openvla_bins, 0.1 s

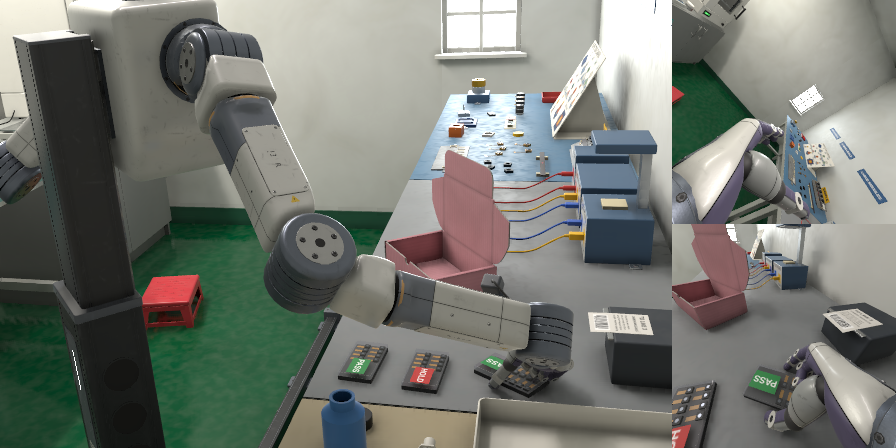R 276 229 1169, -32 65 69, 74 -28 61, 45, tips 15 6 125, 15 88 126, 6 43 74, -10 40 66, -21 39 60. L -335 -353 1812, 97 -14 20, 23 25 -94, 96, tips 15 12 123, 21 -106 124, 4 -106 125, -13 -107 122, -28 -104 102. Base. Camera 657, -6 -93 -35

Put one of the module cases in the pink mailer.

128 128 128 128 128 128 78 128 128 128 128 128 128 128 128 128 128 128 128 128 128 128 128 128 128 128 128 128 255 128 128 128 128 128 128 128 128 128 128 128 128 128 128 128 128 128 128
